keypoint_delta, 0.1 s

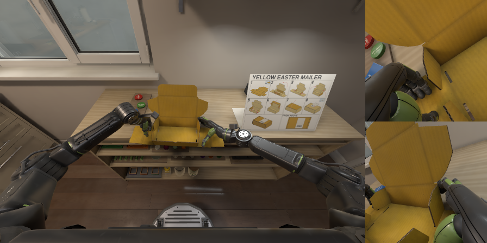R 76 522 386, -90 42 -10, -14 -7 99, 96, tips 15 -36 106, 20 131 106, 4 131 108, -12 131 105, -30 123 86. L -190 537 401, 3 98 -18, -2 -18 -98, 29, tips 15 -24 124, 21 -67 125, 4 -68 125, -12 -71 122, -27 -73 109. Base. Head 0 49. Camera 1407, 0 75 66, 100 0 0

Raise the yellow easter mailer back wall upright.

R499504489494492504499491504t500500500i500499501m500500500r500500500l499502497 L501513500498495479499504506t500500500i501484502m500489503l500500500 B500500500
